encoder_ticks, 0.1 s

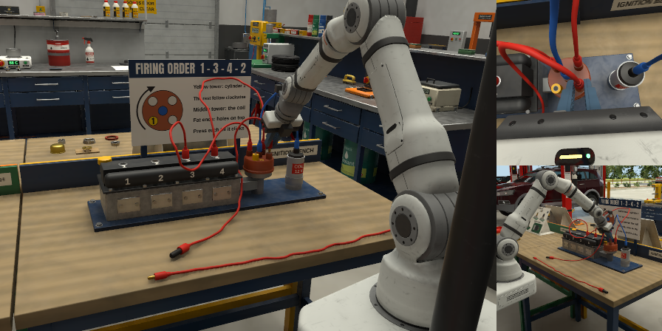R joints 17 33 94 13 18 -17, 732 -188 188, 58 -10 -81, -19 -98 -1, 15. Torso joints 555. Base. Camera -302 648 559, 77 -56 -32, -58 -82 4
2240,2422,3116,2192,2254,1858,15,555,0,0,2048

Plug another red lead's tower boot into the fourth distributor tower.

2240,2430,3123,2205,2240,1845,0,555,0,0,2048
